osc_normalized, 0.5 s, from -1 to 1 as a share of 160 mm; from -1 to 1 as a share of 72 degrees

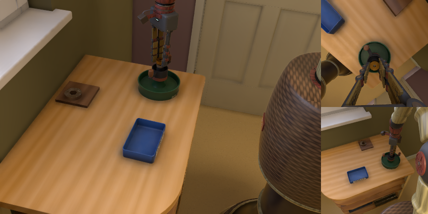R 569 -176 848, -1 -1 -100, 77 -64 0, 30. Base. Camera 349 854 1479, 15 -76 -63, -97 -25 7

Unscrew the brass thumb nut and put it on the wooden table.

[-0.003, 0.000, 0.001, 0.002, 0.004, 0.830, 0.70, 0.000, 0.000, 0.000]
